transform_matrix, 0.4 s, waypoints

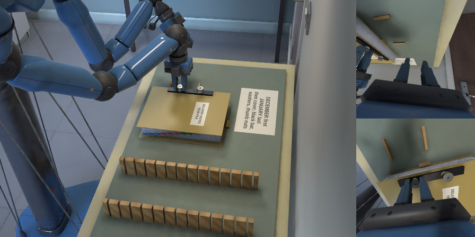R 443 249 96, 0 -1 -100, 100 -6 0, 23. L 429 454 148, 61 -22 -77, 33 94 0, 31. Base. Camera 792 -1097 1214, -19 71 -68, 98 21 -6
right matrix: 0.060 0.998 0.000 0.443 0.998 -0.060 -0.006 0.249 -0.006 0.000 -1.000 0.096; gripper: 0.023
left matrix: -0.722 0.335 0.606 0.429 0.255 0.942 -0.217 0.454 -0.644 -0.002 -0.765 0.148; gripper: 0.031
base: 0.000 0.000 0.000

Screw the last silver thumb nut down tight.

right matrix: 0.210 0.978 -0.001 0.443 0.978 -0.210 -0.004 0.249 -0.004 0.000 -1.000 0.096; gripper: 0.000
left matrix: -0.722 0.335 0.606 0.429 0.255 0.942 -0.217 0.454 -0.643 -0.002 -0.766 0.148
